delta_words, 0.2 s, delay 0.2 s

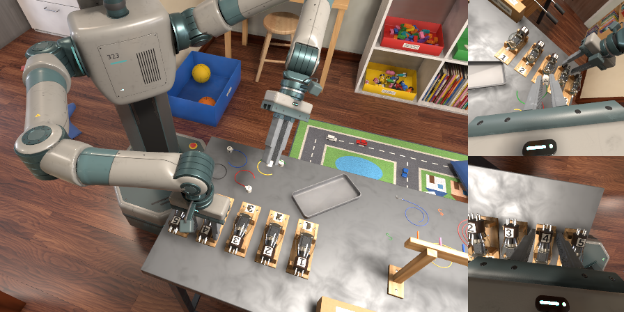R -80 753 351, 0 100 0, -94 0 33, 52. L 92 636 495, -29 71 -64, -80 -55 -24, 17. Camera 817, 0 78 62, 100 1 0

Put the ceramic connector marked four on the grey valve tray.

R up 75 tipaway 0 open 7 L right 45 down 4 near 4 tipaway 5 cw 8 tipright 16 close 8
